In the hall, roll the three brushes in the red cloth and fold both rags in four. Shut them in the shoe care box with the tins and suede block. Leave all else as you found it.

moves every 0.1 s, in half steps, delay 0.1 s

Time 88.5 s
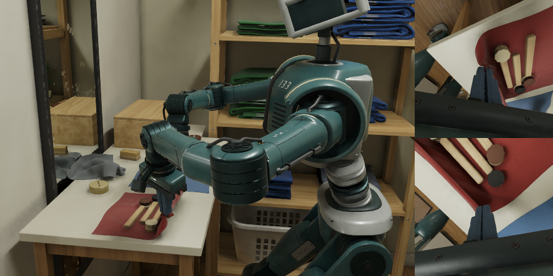C517 R481621531499597475421515560000e507576614 L478621484504597525430485570002e514562406

R523506501513468505500 L526510497488536509500
R523506501515468503500 L526510497487536507500
R523508501515470503500 L525510495487534507500
R523508501513470503500 L525510495490534508500
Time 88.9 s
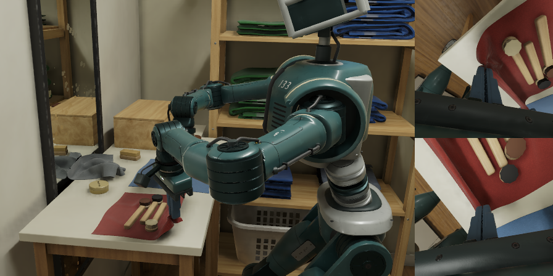C517 R485623531500599484409507542000e505575611 L484623484504599516452488587002e512562407

R523508501513470505500 L525510495488536509500
R521508502513468505500 L525512495487536507500
R521510502513468503500 L525516495489536506500
R521512502513468501500 L525520495489536504500
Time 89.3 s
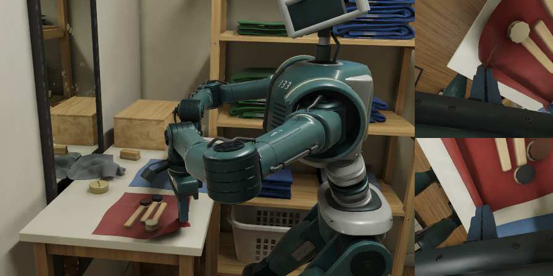C517 R490624530499600492402501520000e503573608 L489626483501600508477493597002e511563408

R521516502512466499500 L523522495489536504500e490500508
R519518502510468500500 L521524493490534502500
R515514503508474500500 L517520494492526502500
R511510504506482501500 L511514496494518499500
